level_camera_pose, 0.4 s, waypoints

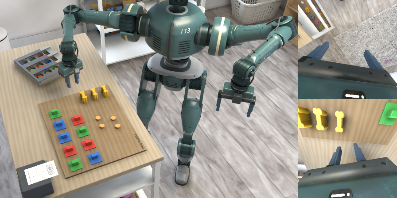R -347 1159 1375, -1 100 1, -71 0 -70, 38. L 358 1006 1041, 0 100 0, 97 0 -26, 110. Base. Camera 2092, 1 67 74, 100 -2 0
R413790594499600501429500430038 L590752510500600500597500474110 B500500500

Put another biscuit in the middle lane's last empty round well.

R441790567499600500429500430038 L590751510
